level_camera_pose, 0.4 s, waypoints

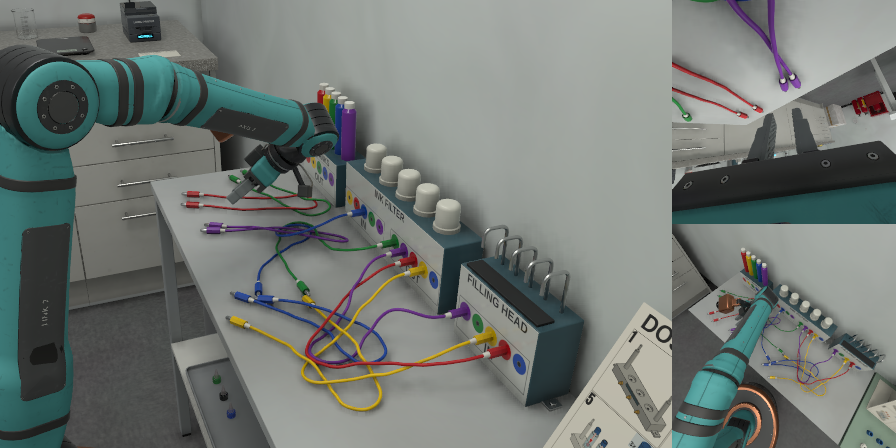R -192 625 1318, -70 70 16, -23 0 -97, 22. Camera 710, 1 46 89, 100 -2 0
R452656579430570516477500403022

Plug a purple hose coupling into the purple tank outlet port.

R443671582435574517474500403022
